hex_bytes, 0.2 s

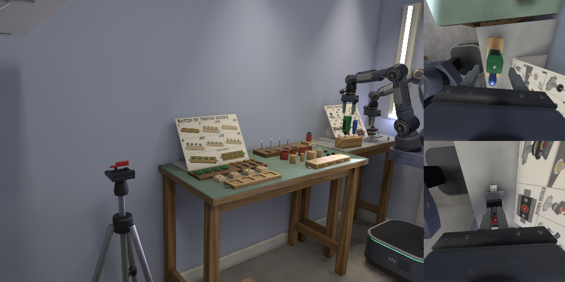R 1235 417 2411, 5 100 3, -56 0 83, 12. L 959 295 2206, 0 100 0, -41 0 91, 67. Base. Camera 548, 0 23 97, 100 -2 0

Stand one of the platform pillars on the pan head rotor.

83080784E7F16D6804FFF80A802804800800800650800800800
